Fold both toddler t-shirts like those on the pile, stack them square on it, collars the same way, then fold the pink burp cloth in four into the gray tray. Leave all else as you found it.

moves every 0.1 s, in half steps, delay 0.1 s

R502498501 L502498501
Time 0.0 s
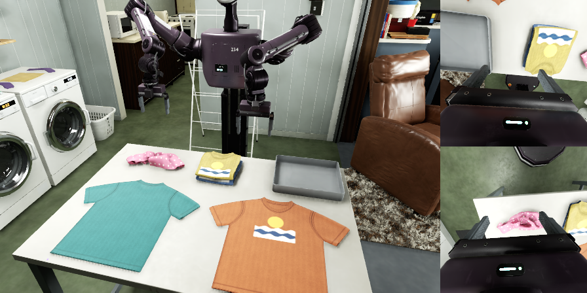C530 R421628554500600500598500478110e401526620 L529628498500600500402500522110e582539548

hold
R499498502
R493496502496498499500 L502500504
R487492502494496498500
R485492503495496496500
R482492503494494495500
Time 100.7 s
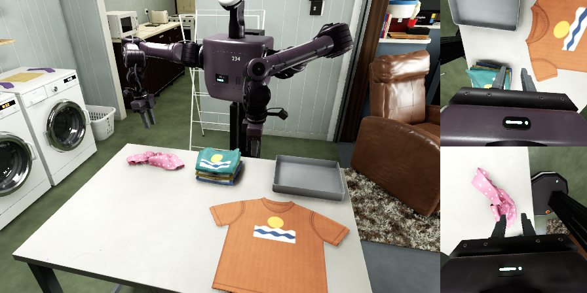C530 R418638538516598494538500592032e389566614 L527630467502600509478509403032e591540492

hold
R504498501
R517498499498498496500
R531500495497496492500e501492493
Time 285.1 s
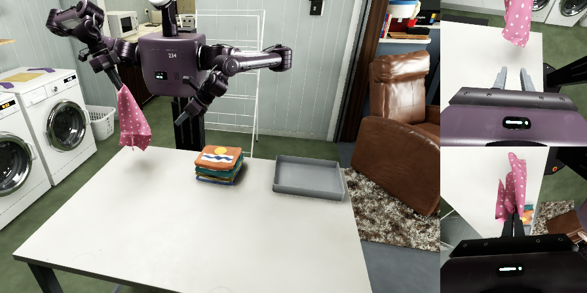C530 R402582513539592491523500597003e329532580 L455615501431571515521500598029e558566546

R497466503498498499500e509486505
R497470503500498497500e509488502
R497474503e509488505
R497478503e509488505
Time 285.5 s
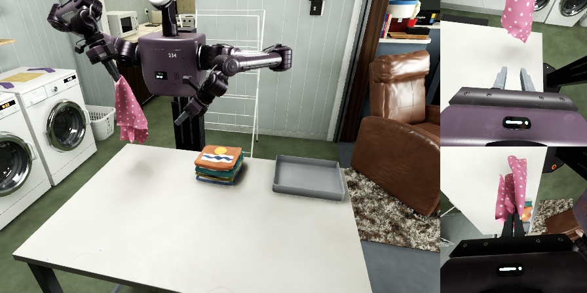C530 R401575513541591491522500598003e331529582 L455615501431571515521500598029e558567546

R500486503e506492502
Re501496498
hold
hold
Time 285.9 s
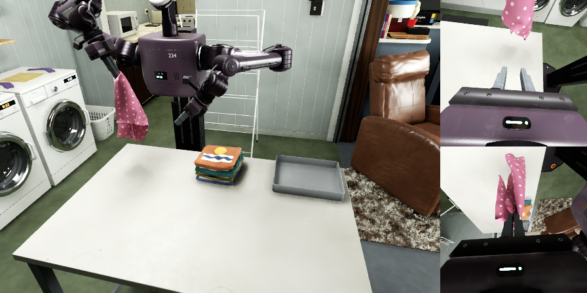C530 R402573513541591491522500598003e332527583 L455615501431571515521500598029e558567546

hold
hold
R499500504 L497498503
hold
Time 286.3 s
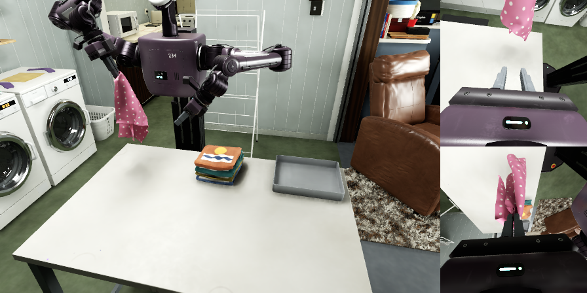C530 R401573513541591491522500598003e332527583 L455615501431571515521500598029e558567546

R497500503
R497500503498500499500 L499498502
hold
hold
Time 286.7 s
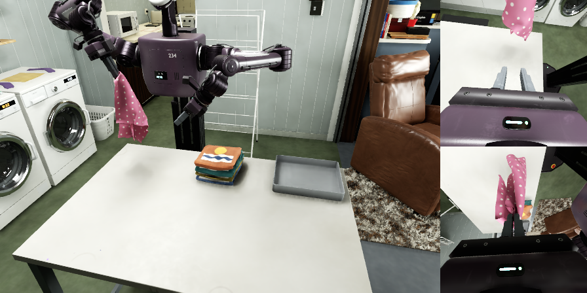C530 R401574513541591491522500598003e331528583 L455615501431571515521500598029e558567546

hold
hold
hold
hold
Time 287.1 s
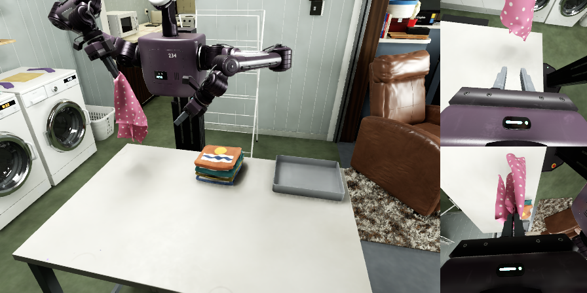C530 R401574513541591491522500598003e331528583 L455615501431571515521500598029e558567546

hold
hold
hold
hold
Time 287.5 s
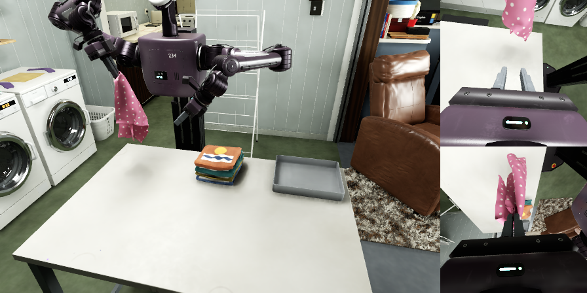C530 R401574513541591491522500598003e331528583 L455615501431571515521500598029e558567546

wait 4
R500498503499494502500 L497498503499502502500
R502498504496486502500 L496498505500502503500
R503498505493484502500 L495498506502502504500
R502498507493482502500 L493496505502502504500
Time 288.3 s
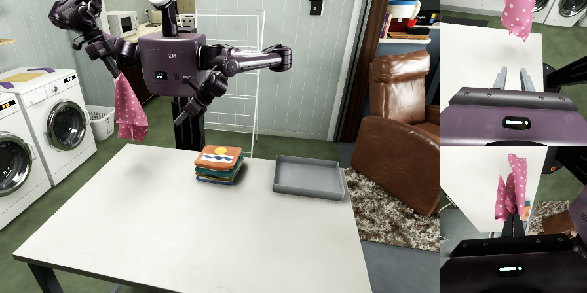C530 R402573513541591491512504599003e332527583 L454615502429569517523500597029e558567546

R502498507493480502500 L493496505500502506500
R503500505493480502500 L493496505500504506500
R503500505493478502500 L495496506503504505500
R503498505492476503500 L492498506503504505500
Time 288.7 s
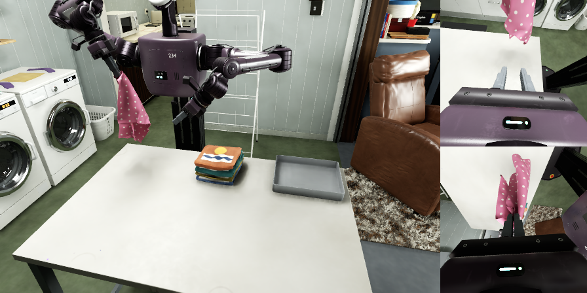C530 R402573514540591493496509599003e332526583 L453615502427566520525499597029e558567545

R503498505492474503500 L492498506502502507500
R503498505492474503500e513486501 L492496506502502507500
R505498507490474502500 L492494506502504507500
R505498507489472504500 L492496506502504507503
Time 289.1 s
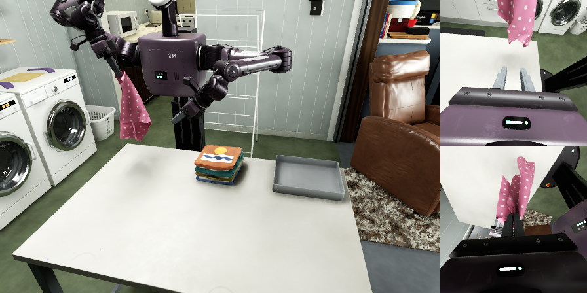C530 R404573515539592495478515596003e334524583 L451614503425562522527499596029e558568545

R502500507490472505500 L492496506502504507500
R503498505490470505500 L492496506502504507500
R505498507489470504500 L491496508503504508500
R505498507489470504500 L491496508503504508500
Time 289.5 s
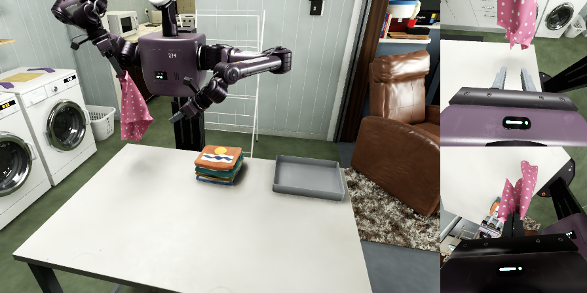C530 R405573515537593496457521588003e337522584 L450614504422557526530499595032e557569545

R502500507489468504500 L491494508502504507500
R502498507489468504500 L489494506502504507500
R505498507489468504500 L489496506503504508500
R505498507489468504500e516484503 L492496506503504508500
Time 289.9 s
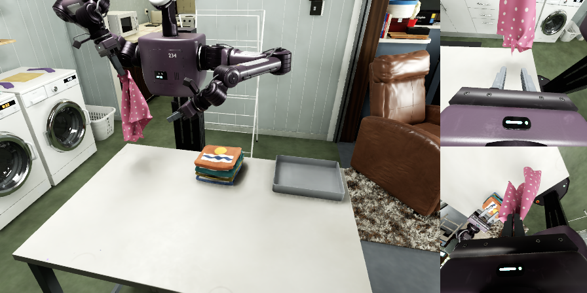C530 R406573516535594497436526572003e339520584 L448613505420552529534499594032e557570544

R503500505489468504500e515484505 L492496506502504507500
R503498505489468504500 L491494508502504507500
R505500507489470504500 L491496508503504508500
R505498507489470504500 L492496506503504508500
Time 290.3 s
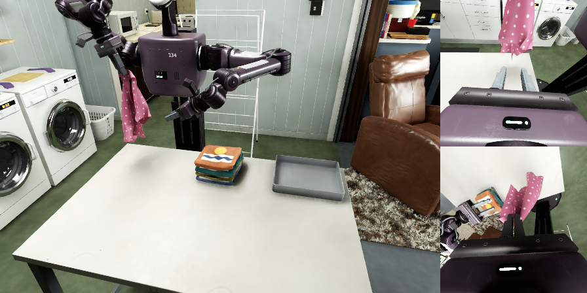C530 R407573517533594498420529553003e341517586 L446612506418546533537499593032e557570543

R502498507489468504500 L491496508503504508500
R502498507490468505500 L491494508501504508500
R503500505490470505500 L492496506502504507500
R503498505489472504500 L492496506503504508500
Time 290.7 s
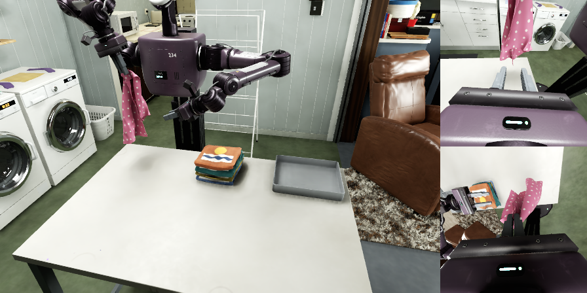C530 R408573518530595498408529527003e343515587 L444611507416540537540499592032e556571542

R503498505490472502500e504502493 L492496506503504508500
R503498505490472502500e502506486 L492496506502504507500
R503500505492472503500 L490496505502502507500
R503500505492474503500 L490496505502502507500
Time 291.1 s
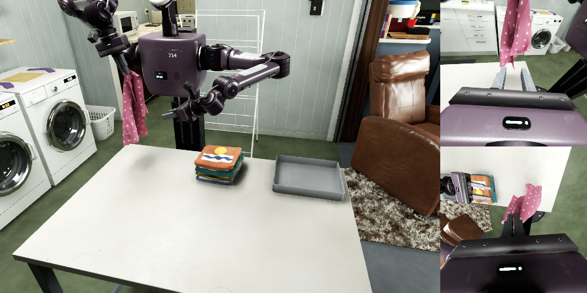C530 R409573518528596497404528505003e344515586 L442611507415534540542500591032e555572541

R503498505490474502500 L493496508503504505500
R502498507490476502500e504498495 L493494508502504504503
R500498506492478503500 L492496506500502506500
R502498504492478503500 L493496505502502507500
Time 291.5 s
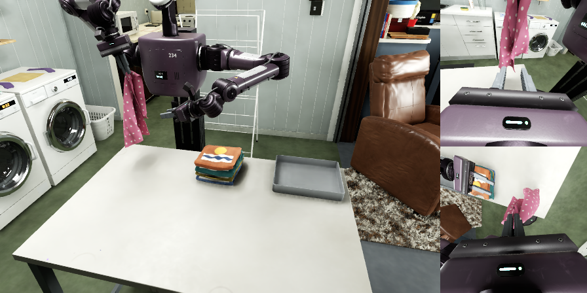C530 R409573519527596496404526488003e345514586 L441610508415531542544500590032e555573541

R502498504493480502500 L495496506
R502498504493482502500e502502494 L495496506502502504500
R502498504495484503500 L493496505502504504500
R500500503496486502500 L495498503502502504500
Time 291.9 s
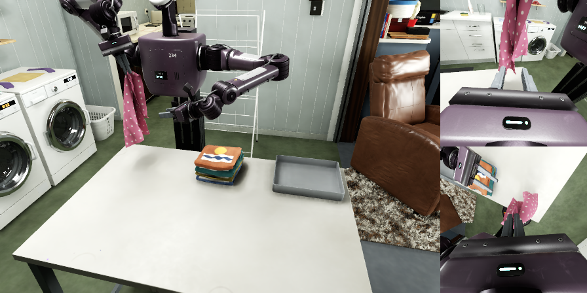C530 R410573519525597495406523473003e345514586 L440610509415527544546500589035e554574540

R499500504497492500500
hold
R499498504
hold
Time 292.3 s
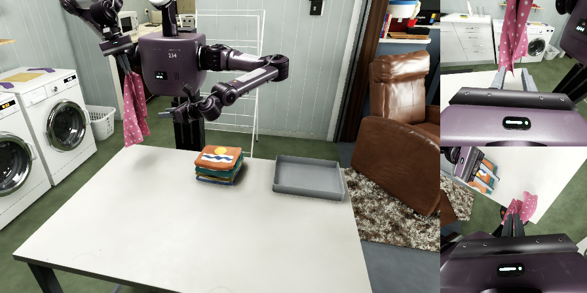C530 R410573519525597495407522470003e345514587 L440610509414526545546500589035e554574540

hold
hold
hold
hold
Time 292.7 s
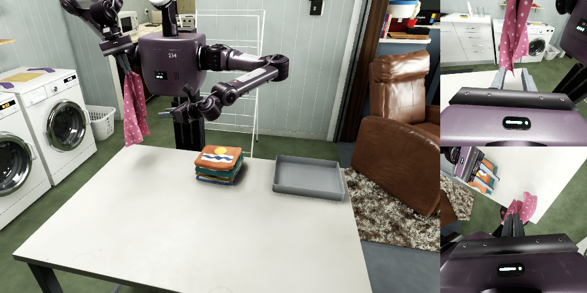C530 R410573519525597495407522470003e345514587 L440610509414526544546500589035e554574540

L493500505
L488502508500500503497e497498492
L482504511502498504500
L481506513502498504500
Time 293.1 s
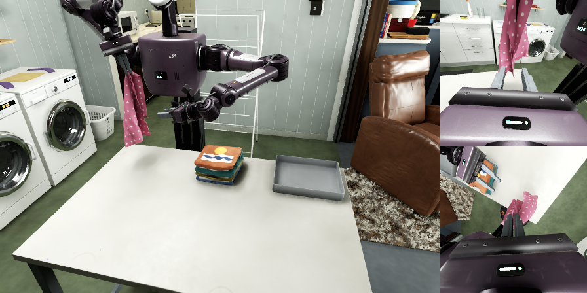C530 R410573519525597495407523470003e345514587 L438610510413524544546501589032e554574539

L478508516502498504500
L476506516502496504497
L473506516502496504500
L471506518502498504500
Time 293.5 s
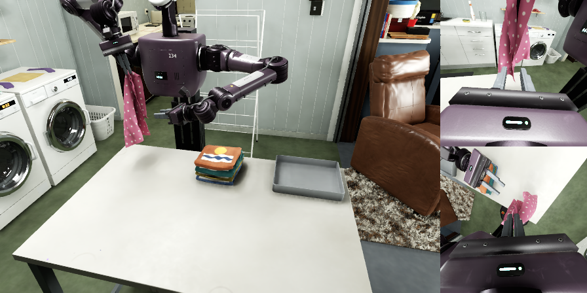C530 R410573519525597495407522470003e345514587 L432612513412520543544501590029e553577538

L471506518502498504500
L470506516502496504500
L470506516502496504500
L470504516503498505497
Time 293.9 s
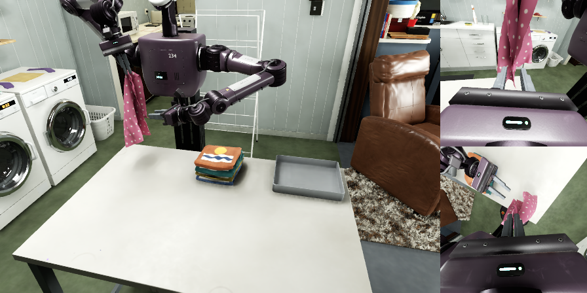C530 R410573519525597495407522470003e345514587 L426614516410516541542501591029e551579536

L471502515503498505500
L471502515502496504500
L475500513
L480500511502498504500
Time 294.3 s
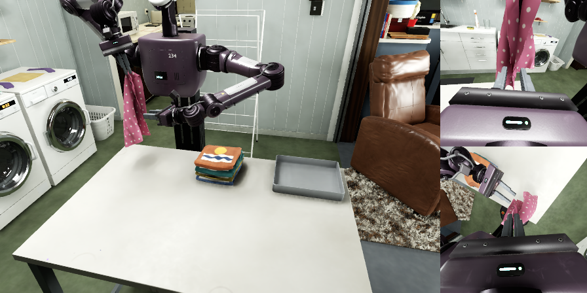C530 R410573519525597495407522470003e345514587 L420614518409513540540500592026e549582534

L484500510502498504500
L486500507500498503500
L492500506
hold
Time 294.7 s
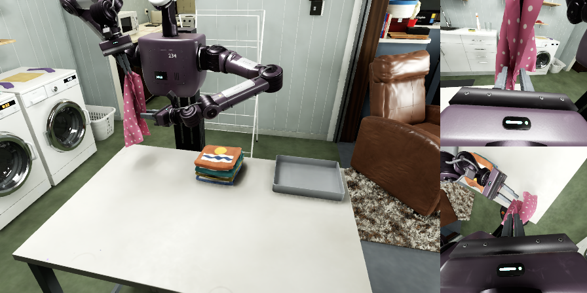C530 R410573519525597495407523470003e345514587 L418615520408511539539501592026e548583533

hold
L499498502
L499498502500500500495
hold
L502500501
hold
L500498503500500500495
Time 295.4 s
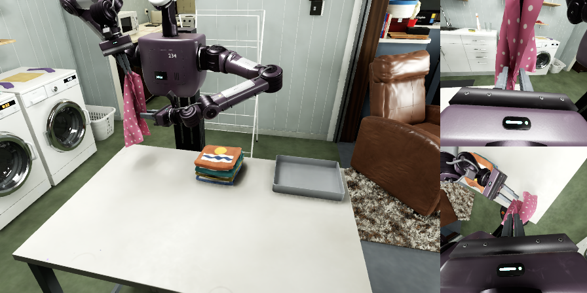C530 R410573519525597495407523470003e345514587 L418615519408511539539501592021e548583533

L500498503
L500498503500500500495
hold
L499500502500500500497
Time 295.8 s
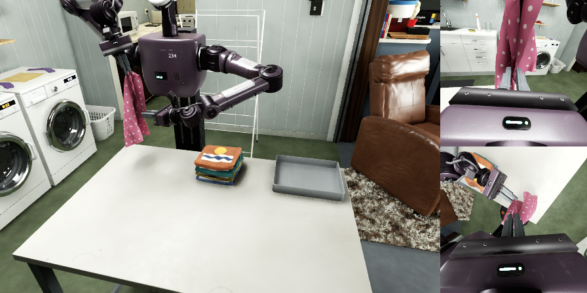C530 R410573519525597495407523470003e345514587 L418614520408511539539500592011e548583533

hold
hold
hold
L500498503500500500497
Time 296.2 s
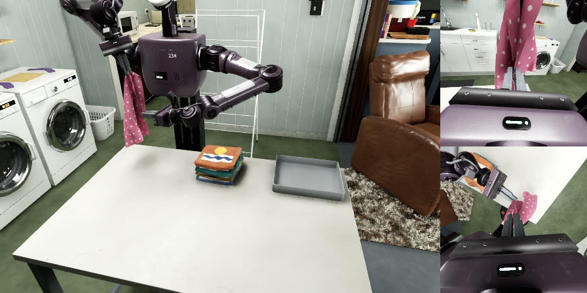C530 R410573519525597495407523470003e345514587 L418615519408511539539500592005e548583533

hold
hold
hold
hold
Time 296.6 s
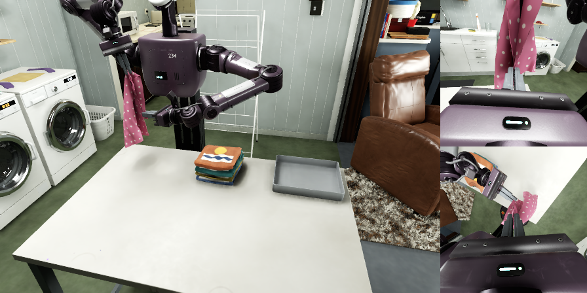C530 R410573519525597495407522470003e345514587 L418615519408511539539500592002e548583533

L497498503500500500505
hold
hold
L500500503
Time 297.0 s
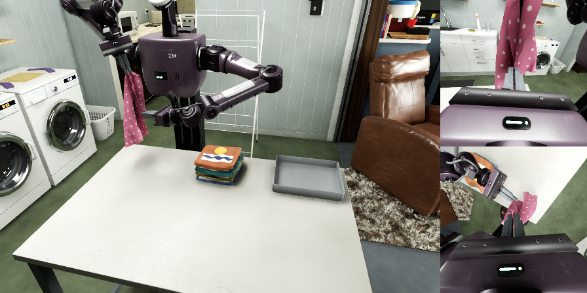C530 R410573519525597495407523470003e345514587 L418614519408511539539500592002e548583533

hold
hold
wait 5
R499500504500504500500 L503498500498498496500
R496500507503510500500 L507498498497498492500
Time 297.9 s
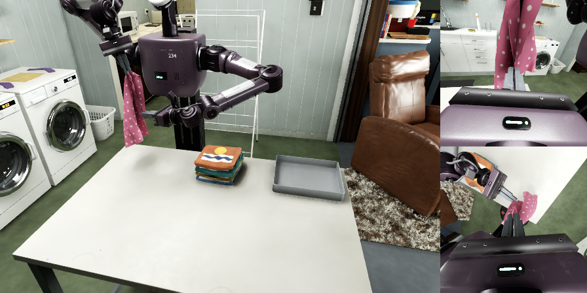C530 R410573519525597495407522470003e345514587 L418615519408511539539500592002e548583533

R495500509504514498500 L510498501496498489500e503478500
R495502509504516498500 L510500501496498489500e503478500
R495502509504518501500 L511498499495500488500e505488504
R495502509504520501500 L514498499495500488500e506490505
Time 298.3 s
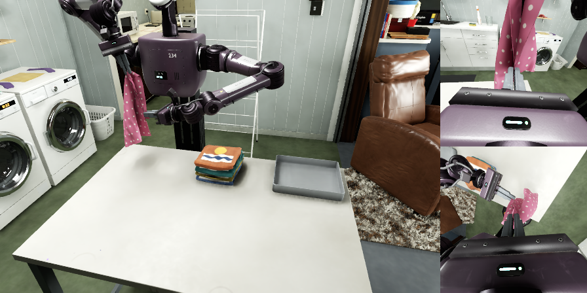C530 R409573520525597495405524481003e344515587 L420615519409519537537500593002e550579534

R496502507504520498500 L515494497495498488500e506484508
R495502509504520498500 L516494500498498487500
R492502509506522500500 L514494502496498486500
R492504512506524500500 L516492500496498486500
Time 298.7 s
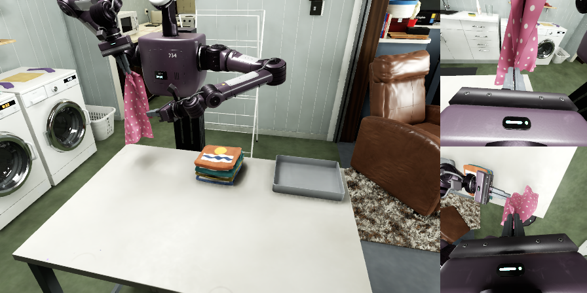C530 R408574522525597494403525497003e342516587 L424614518411529535536499593002e552576537

R494502510506524500500 L517488502496498486500
R494502510506526500500 L517488504495498485500
R492502512506526500500 L516486506495498485500
R492504512506524500500 L515486505495500488500
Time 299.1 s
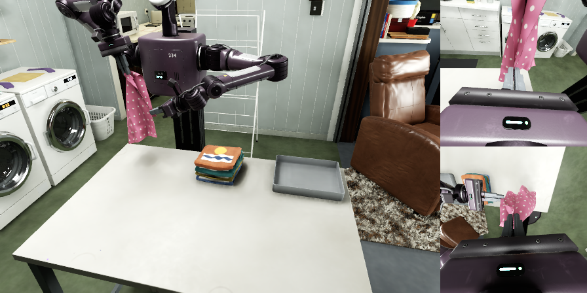C530 R407575524524597494405525520003e340518587 L428611518415541532534498594002e554573539

R496502507504516498500 L507492504497500492500
hold
hold
L500498503
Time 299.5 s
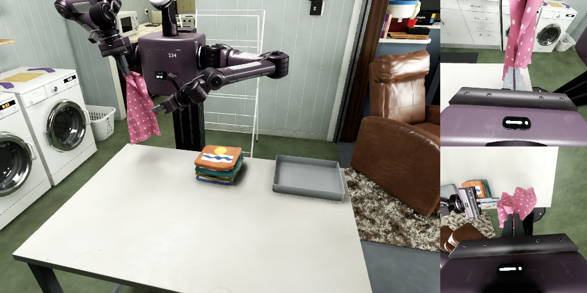C530 R406575524524597494407525527003e339518587 L429610518416545531534498594002e554572539

L500498503
hold
R499498504
hold
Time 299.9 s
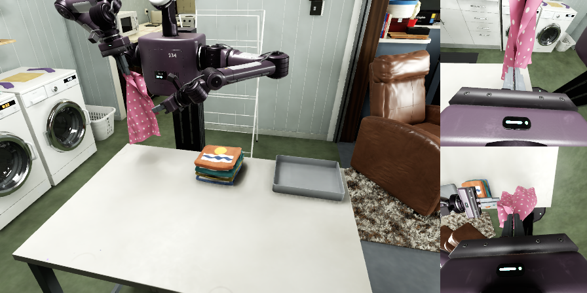C530 R406575524524597494407525527003e339518587 L429610518416545531534498594002e554572539

hold
hold
hold
hold
